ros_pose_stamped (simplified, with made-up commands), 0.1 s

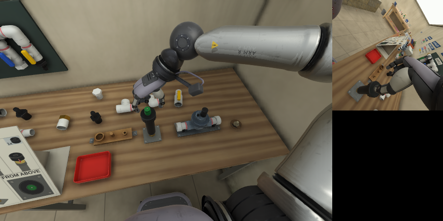R 369 -3 286, 0 0 -100, -9 100 0, 37, tips 13 6 104, 13 73 106, 6 37 62, -8 34 55. Base. Head -9 55. Camera 121 -13 623, 56 -9 -82, -16 -99 0
pose: {position: {x: 0.3689, y: -0.0029, z: 0.2857}, orientation: {x: -0.045, y: 0.999, z: 0.000, w: 0.002}}
gripper: {position: 0.0367}
thumb: {thumb_x: 0.0126, thumb_y: 0.0055, thumb_z: 0.1045}
index: {index_x: 0.0126, index_y: 0.0727, index_z: 0.1055}
middle: {middle_x: 0.0056, middle_y: 0.0369, middle_z: 0.0623}
ring: {ring_x: -0.0080, ring_y: 0.0339, ring_z: 0.0553}
base: {forward: 0.0000, left: 0.0000, turn_left: 0.000}
head: {pan: -0.160, tilt: 0.968}

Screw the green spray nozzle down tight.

finished: true
